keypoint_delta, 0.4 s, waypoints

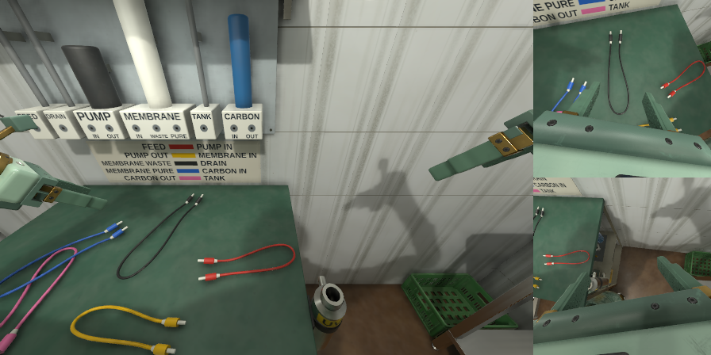R 307 132 238, -20 83 52, 94 1 34, 110. L -370 237 288, 32 80 51, 86 -1 -51, 71. Base. Head 0 33. Camera 454, 0 55 84, 100 0 0

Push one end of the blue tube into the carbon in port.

R500500500 L436578539501491501549491494 B500500500
